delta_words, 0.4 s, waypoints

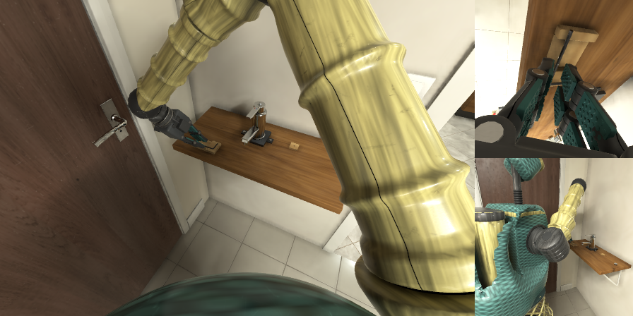R -141 533 582, 51 83 22, 37 -45 81, 13. Base. Head -4 47. Camera 586, 0 73 68, 100 0 0

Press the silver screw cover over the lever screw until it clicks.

R right 25 up 48 near 20 tipleft 3 open 29 B500500500 E500500
